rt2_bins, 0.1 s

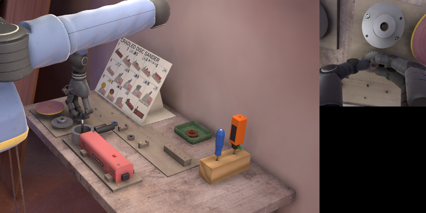R 603 166 31, 0 0 -100, 4 100 0, 10, tips 0 -18 158, 15 14 160, -15 15 160. Base. Camera -508 -1361 1026, 65 62 -45, 71 -71 5

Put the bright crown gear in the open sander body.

0 124 124 145 128 127 146 255 128 129 128 128 127 127 128 128 128 128 128 128
